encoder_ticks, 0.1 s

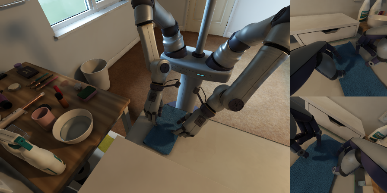R joints -14 52 114 -140 27 145, 569 1 771, 0 13 -99, 100 5 0, 20, tips 16 22 137, 25 80 138, 5 36 98, -11 31 88. L joints 5 47 99 96 11 -89, 562 104 768, -3 -54 -84, -100 -4 7, 19, tips 16 -22 137, 25 -80 138, 6 -36 99, -11 -31 88. Camera 924 191 1358, -56 -40 -73, -54 84 -5
1892,2635,3350,455,2350,3694,20,16,22,137,25,80,138,5,36,98,-11,31,88,2101,2584,3178,3143,2170,1032,19,16,-22,137,25,-80,138,6,-36,99,-11,-31,88

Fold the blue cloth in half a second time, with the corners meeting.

1897,2649,3352,431,2361,3716,20,17,22,137,25,80,138,5,37,98,-11,31,88,2122,2598,3189,3234,2189,921,19,16,-22,136,25,-81,138,5,-36,98,-11,-31,88
